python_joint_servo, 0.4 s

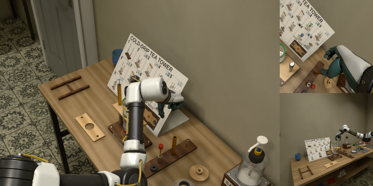R joints 27 48 92 26 -86 34, 506 -552 228, 1 -1 -100, 80 -60 2, 40, tips 15 19 124, 24 74 125, 6 74 125, -10 40 66, -21 39 59. Torso joints 379. Base. Camera -411 -498 1148, 74 4 -67, 6 -100 0
arm.servo_j([0.468, 0.829, 1.612, 0.447, -1.503, 0.587])
arm.gripper.move(0.040)
arm.move_thumb(0.015, 0.019, 0.124)
arm.move_index(0.024, 0.074, 0.125)
arm.move_middle(0.006, 0.074, 0.125)
arm.move_ring(-0.010, 0.040, 0.066)
arm.move_little(-0.021, 0.039, 0.059)
torso.move(0.379)
base.move(0.000, 0.000, 0.000)

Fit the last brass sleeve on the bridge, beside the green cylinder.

arm.servo_j([0.205, 0.981, 1.591, 0.583, -1.251, 0.681])
arm.move_ring(-0.010, 0.040, 0.065)
